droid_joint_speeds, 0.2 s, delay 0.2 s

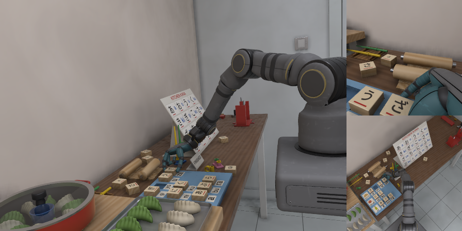R joints 42 71 8 71 -114 -52 106, 548 -154 34, 1 68 -74, 100 -2 0, 24, tips 13 13 105, 12 62 106, 5 37 53. Torso joints 590. Base. Camera 153 733 404, 37 -91 -18, -93 -36 -10

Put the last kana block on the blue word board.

[0.00, 0.00, 0.00, 0.00, 0.00, 0.00, 0.00, 0.60, 0.000, 0.000, 0.000, 0.000, 0.012, 0.000, 0.000, 0.000, 0.024, 0.000, 0.000, 0.000, 0.00]
